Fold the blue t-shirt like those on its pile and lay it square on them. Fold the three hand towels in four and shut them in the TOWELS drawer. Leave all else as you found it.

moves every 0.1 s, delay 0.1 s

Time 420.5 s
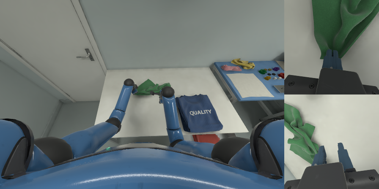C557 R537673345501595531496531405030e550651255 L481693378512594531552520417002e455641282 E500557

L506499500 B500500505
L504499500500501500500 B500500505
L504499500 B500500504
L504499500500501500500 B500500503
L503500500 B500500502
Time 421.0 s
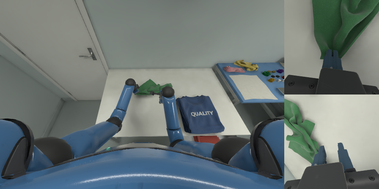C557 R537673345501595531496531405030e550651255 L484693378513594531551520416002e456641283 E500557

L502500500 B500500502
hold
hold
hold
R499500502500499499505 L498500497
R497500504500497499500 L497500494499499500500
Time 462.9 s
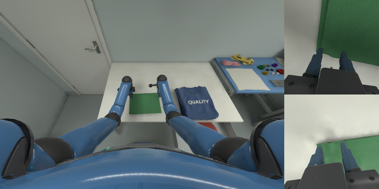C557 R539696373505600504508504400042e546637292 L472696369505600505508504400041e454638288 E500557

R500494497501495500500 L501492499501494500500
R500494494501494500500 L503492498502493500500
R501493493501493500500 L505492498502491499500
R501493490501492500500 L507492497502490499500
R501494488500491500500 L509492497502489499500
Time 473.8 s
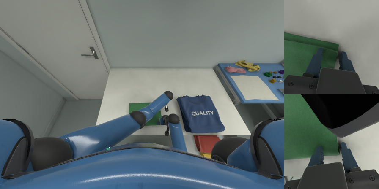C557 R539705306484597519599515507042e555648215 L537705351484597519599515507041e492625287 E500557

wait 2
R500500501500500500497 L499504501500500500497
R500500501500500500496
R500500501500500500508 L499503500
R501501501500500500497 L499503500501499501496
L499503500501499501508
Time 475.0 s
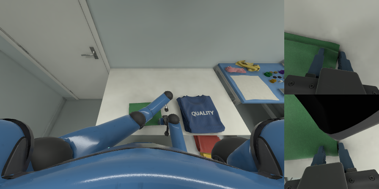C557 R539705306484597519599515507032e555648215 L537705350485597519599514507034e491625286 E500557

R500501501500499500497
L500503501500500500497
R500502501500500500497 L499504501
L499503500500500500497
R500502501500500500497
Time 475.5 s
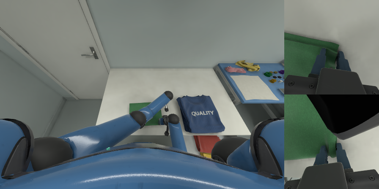C557 R539705306484597519599515508024e555648215 L537705351484597518599515507028e492625287 E500557

L499504500500499500497
R500502501500500500497
L499504500500500500497
R500501500500500500497
R500502500
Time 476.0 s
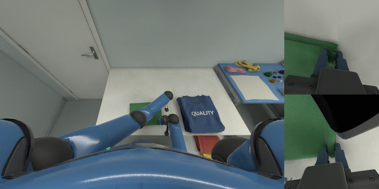C557 R539705306484597519599515508018e555648216 L537705351484597519599515507022e492624287 E500557

R500502501500500500497
hold
R501503500
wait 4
R501502500499500499500
L498505500
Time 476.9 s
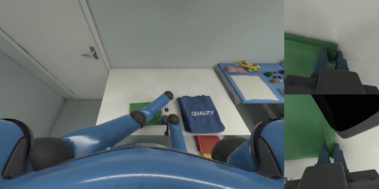C557 R539705306483597520599515508014e555648215 L537705351484597519599515507022e492624287 E500557

hold
hold
R501503501500500500494 L498505500500500500492
hold
R501502500
hold
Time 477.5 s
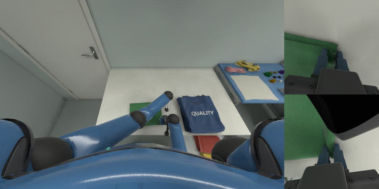C557 R539705306483597519599515508014e555648216 L537705351484597519599515507021e492624287 E500557

L498505500500500500493
R500503500499500499495
L497506499500500501495
hold
L497507499499500500497
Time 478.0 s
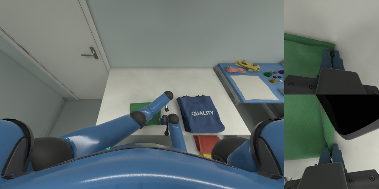C557 R539705306484597519599515508009e555648216 L537705351484597520599515507008e492625287 E500557

R501503500500500500496
hold
hold
R500499500 L498504499499500500497
R500495500499501499500 L497500499
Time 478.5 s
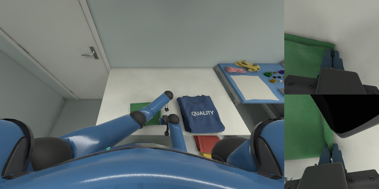C557 R539705306484597520599515508009e555648216 L537705351485597519599514507006e492625287 E500557

R499492501500501498500 L497497499500500498500
R498488501 L496492499
R497485499501500499500 L495486499500501497497
R495483499501500499500 L495482499500501496500
R493481499501500498500 L493481499501501496500
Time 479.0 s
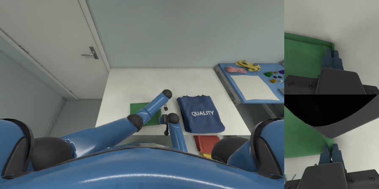C557 R537699306486597520599513507008e556648215 L535699350489597519599510506005e487630283 E500557

R492479500501501498500 L491480499501501496500
R489478500501501498500 L487479499500501495500
R485478500501500498500 L484478499500501495500
R481479500501500498500 L481480499501501495500
R479481499 L480482499501501495500
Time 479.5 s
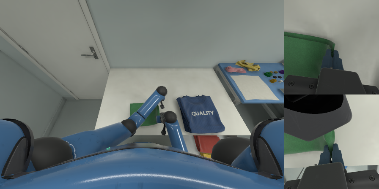C557 R531687306490597523599509506008e560648217 L529688350498598521600501505005e478637278 E500557

R478484499501500499500 L479485499500501495500
R479487500501500499500 L480488499500501495500
R481490499501500499500 L481491499500501496500
R483492499501500499500 L483493500500501496500
R486494499 L486494500
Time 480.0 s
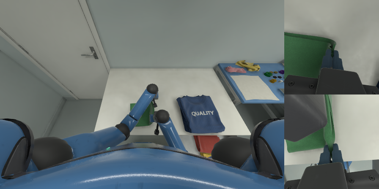C557 R520680305492597525600507506008e562650225 L518681349508597522600492503005e469642273 E500557

R487496499500500499500 L488496499500501498500
R489497500 L490497499500500498500
R492498500 L492498500500500498500
R496499500 L496499500
hold
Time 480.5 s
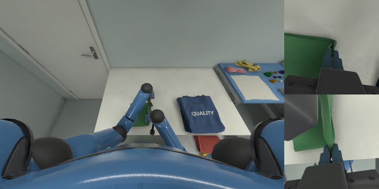C557 R514678305493597525600505506008e561651229 L512679349512597522599488502005e465644271 E500557

hold
hold
R496499499500501499500 L496499500500500499500
R491499499 L491498499500501498500
R488499499500500499500 L488498499499501497500
R486499499 L486498500499501497500
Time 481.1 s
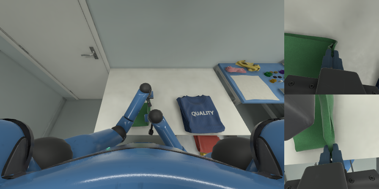C557 R512678305494597525600505505008e561651231 L510679349513597522599487502005e463645271 E500557

R483499499500500499500 L483498500500501497500
R481500498 L481498499500501496500
R477500498500501499500 L478498498500501495500
R475500499500501498500 L475500498499501494500
R472504499 L472505499499501493500
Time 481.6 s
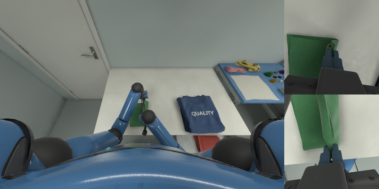C557 R502678304496597525600503505008e557652237 L500677348520596521598480500005e457647267 E500557

R471510499499500498500 L470510499498501493500
R473516499498500498500 L472515498498501494500
R476519499498500498500 L475519499499501494500
R481520499498500499500 L480521499498501493500
R486519499498501499500 L485520499498501493500
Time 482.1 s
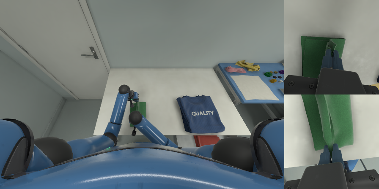C557 R488684303500597523600499504008e549652244 L486684347532593517595467499005e450649261 E500557

R490519499498501498500 L489519499499501495500
R492518499 L492518499499501495500
R495515499499500499500 L495516499499501496500
R497513500 L496514499499500497500
R498512500499500499500 L497511500499500497500
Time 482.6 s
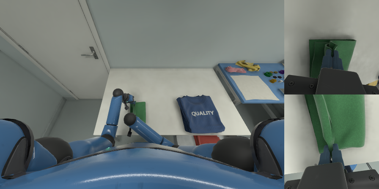C557 R482694303503598520600496503008e545652247 L480694347542589514590457498005e447650259 E500557

R498509500 L498509500
R499505499 L499505500500501499500
hold
hold
hold
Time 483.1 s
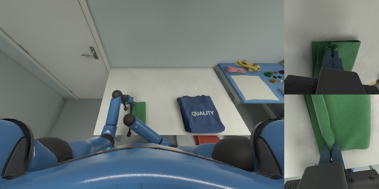C557 R481698303504598519600496503008e545651247 L479698347545588513589455498005e446650260 E500557

R500501500499500501500 L501500499499499502500
R500502499499500502500 L500502499499499504500
R500503499499499503500 L500503499499499506500
R500503498499499504500 L500504498499499509500
R499503497498499504500 L500504497499499510500
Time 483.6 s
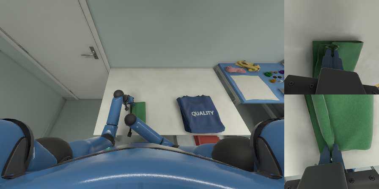C557 R481699302500598518600499504008e546652246 L479699346538592512592461500005e447650260 E500557

R499504498498499504500 L499504497500499510500
R500503498498499504500 L499503498500499508500
R500502499499500503497 L500502499499499506500
R500502499500500501497
R500501500500500500497
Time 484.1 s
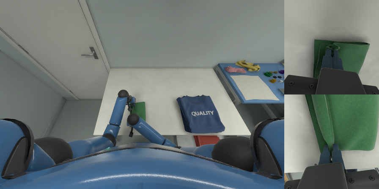C557 R481701302493599515600506505008e548652245 L479701346524596512597475502005e449650260 E500557

R500500500500500500497
R500500500500500500497
hold
R500500500500500500497
R500500500500500500497
R500500500500500500497
hold
R500500500500500500516 L500501499500500500519
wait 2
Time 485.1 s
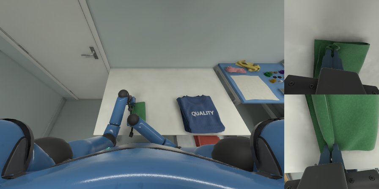C557 R481701302493599516600506505008e549652245 L479701345524596512597475502005e449650260 E500557

hold
R500500500 L500501500
hold
hold
hold
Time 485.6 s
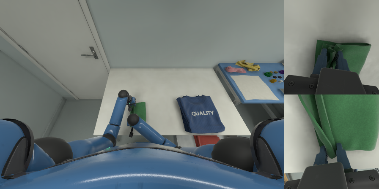C557 R481701301493599516600506505024e549652245 L479701345524596512597475502024e449650260 E500557

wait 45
R498500500499500501500 L498500500
R497500499499500502500 L495500499
R495500499500499502500 L493501499500500499500
R494500499500499503500 L492501500
R492500499499499504500 L490501500501501499500
R491500499499499505500 L488501499501501498500
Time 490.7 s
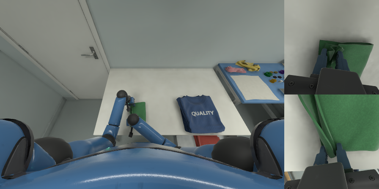C557 R479701301490598515599510506024e549652245 L476701345525596512597474502024e448650260 E500557

R488499500499499506500 L486501499500500497500
R487499500499499506500 L485500500500500497500
R485499500499499506500 L485500500500501496500
R485499500499499506500 L486499500500501496500
R486499500499500506500 L487498500500500496500
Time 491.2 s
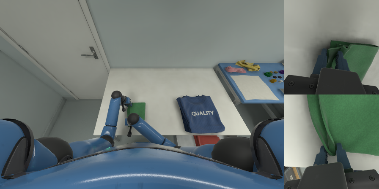C557 R472701301479597512598520507024e548652245 L468702345531594512595469500024e446650258 E500557

R489498499499500506500 L490496500500500496500
R493495499 L493492500500501496500
R496491500500499503500 L495489500500501497500
R497489500 L496489500500500498500
R498490500500500501500 L497491500500500498500
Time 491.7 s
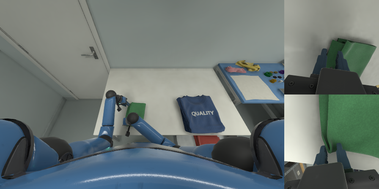C557 R467699301471595511595529508024e547652246 L463698345538592512592462499024e444650258 E500557

R498491500500500501500 L499492500
R499493500 L499493500500500499500
R500495500
R500498500
hold
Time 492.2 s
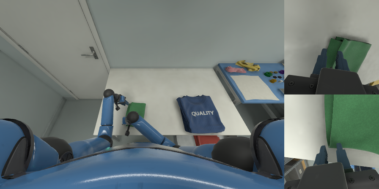C557 R466694301469595511595530508024e547652246 L462695345540591512591460499024e444650259 E500557

hold
R500498500500501500532 L499498500500500500516
R501497500500503500500 L498497500500500501500
R501496500499504500500 L498497500
R500496500499503500500 L498497500501500501500
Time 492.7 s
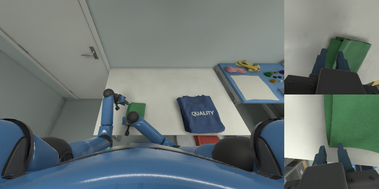C557 R467694301470595512595530505035e547652246 L462694345539591512592460499033e444650259 E500557

R500495501500503499500 L497496500
R501494501500504499500 L497497500500500501500
R501494500499505499500 L497496500500500502500
R501494500499505499500 L497495500501500502500
R501494501500506500500 L496495500
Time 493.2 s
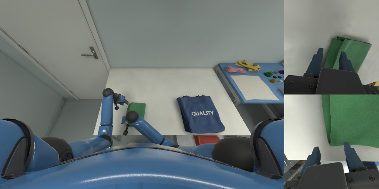C557 R467691301472595513596529498056e546652247 L460692345537592513593463499040e444650259 E500557

R502494501500506500500 L496495500501500502500
R502494500499506499500 L495494500501499502500
R502494501499508499500 L495494500501499502500
R502495501499510499500 L494494500501500503500
R502497500499511500500 L494493500502500503500
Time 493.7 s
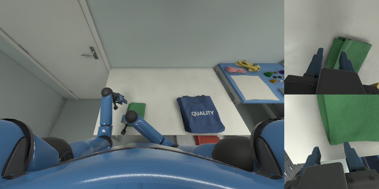C557 R468688302475596515595528484056e545652247 L457689345534593515594466499040e444650258 E500557

R502497500499512500500 L493492500502500503500
R503497501499514501500 L492492499501500503500
R503497501500515501500 L492492500501500503500
R504497501500515501500 L492492500502500503500
R504497500499516501500 L491491500502500503500
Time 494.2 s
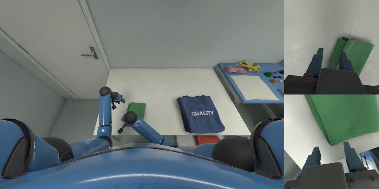C557 R469686302478596520587528460056e545652247 L453685345528594518596471498040e444650258 E500557

R504498500499517501500 L490491499502500504500
R505498501499517501500 L490491500502499504500
R505497501499517501500 L490492499502499503500
R505497500500517501500 L490492499502500503500
R506498500500517501500 L490492499502500503500
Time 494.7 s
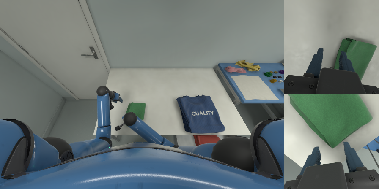C557 R472685303483596524569529434056e546652246 L448680344522595522597478498040e443651257 E500557

R506498500499517501500 L490492499502499503500
R506498500499517501500 L489492499503499503500
R506498500499516501500 L489493499503500503500
R506499500499515501500 L490493499502500503500
R506499500500515501500 L491493498502499502500
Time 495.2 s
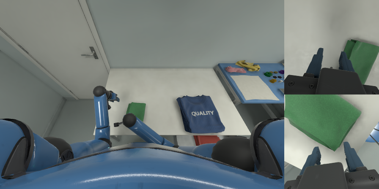C557 R475684303490596527545529415056e546652246 L442676344517595526599483497040e443651255 E500557

R506499500500515501500 L491494498502499502500
R506499500499514501500 L491495498502500503500
R506499500499513501500 L491494499
R506499500500512500500 L492494499501499502500
R505499499500511500500 L493495499502499502500
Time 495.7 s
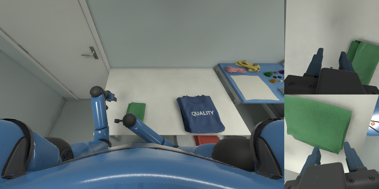C557 R479683303496596528520529406056e546652246 L437673343513595529599487498040e443651254 E500557

R505500499499510501500 L493496499502500502500
R505500500499509501500 L493496499501500502500
R504499500500508500500 L494497498
R503499500500507500500 L495497499501500501500
R503500499500506500500 L495497499501500501500
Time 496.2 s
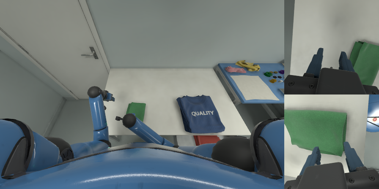C557 R481683303500596528503528404056e546652246 L433671342510594532600490498040e442651254 E500557

R503500499500506500500 L496498499501499501500
R503500499500506501500 L496498499501499501500
R503500500500505501500 L496498499501500501500
R503500500499504500500 L497498499
R502499500499504500500 L497498499500500501500
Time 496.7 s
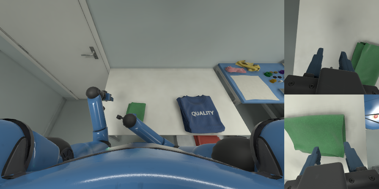C557 R483683302502596528492528404056e546652246 L431670342508594534600492499040e442651253 E500557

R501499500500503500500
hold
hold
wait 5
R500503500
R500506499
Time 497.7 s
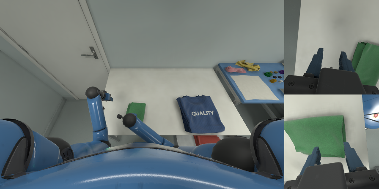C557 R483683302503596527489527404056e546652246 L431669342507594533600493499040e442651253 E500557

R499508499
R498510500499500500500
R498514500
R498516499
R499518499499500500500
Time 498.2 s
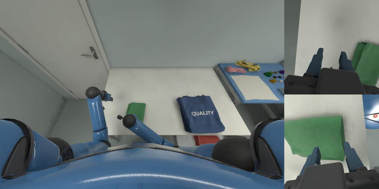C557 R482688302503596526489527404056e546652246 L431669342507594533600493499040e442651253 E500557

R498519499
R498519499499500501500
R498517499
R499514500
R499512499499499500500
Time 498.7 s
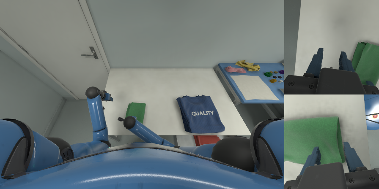C557 R481699302503597525489525404056e547652245 L431669342507594533600493499040e442651253 E500557

R499509499
R499506500
hold
hold
hold
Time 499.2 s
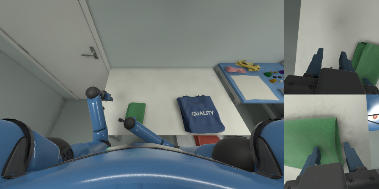C557 R481703302503597524489524404056e547652245 L431669342507594533600493499040e442651253 E500557

R500501500
hold
R500501500
R500501500
R500501500
R500501500
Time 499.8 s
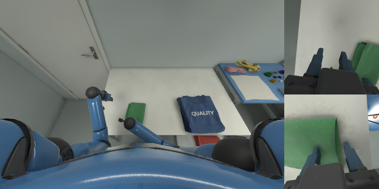C557 R481703302503597524489524404056e547652245 L431669342507594533600493499040e442651253 E500557

R500501500
R500501500
R501501500
R501501501
R500501501
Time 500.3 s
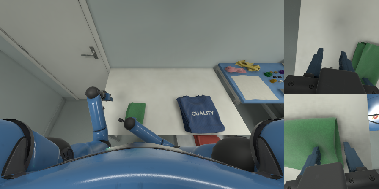C557 R481704302503597524489524404056e547652245 L431669342507594533600493499040e442651253 E500557

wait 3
R500501500
R500502500
hold
R500503500
L500500500
hold
L500500500
hold
hold
R500503500500500500497
R500502500
hold
R500502500501500500508
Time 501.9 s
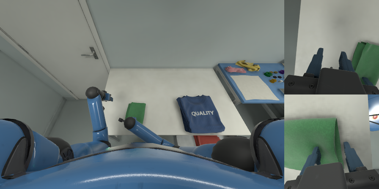C557 R481704302503597523489524403056e547652245 L431669342507594533600493499040e442651253 E500557

R500502500501500500497
hold
hold
R500502500499500500508
R500502500500500500497
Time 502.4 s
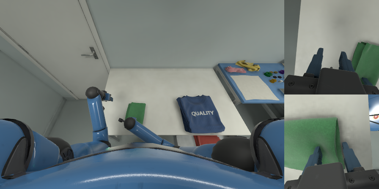C557 R481705302503597524489524404050e547652245 L431669342507594533600493499040e442651253 E500557

hold
hold
R500502500500500500497
R500503500
R500502500499500500497
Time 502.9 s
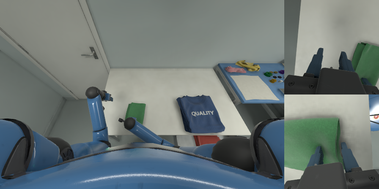C557 R481705302503597525489525404044e547652245 L431669342507594533600493499040e442651253 E500557

hold
R500502500500500500497
hold
R501502500499500500497
hold
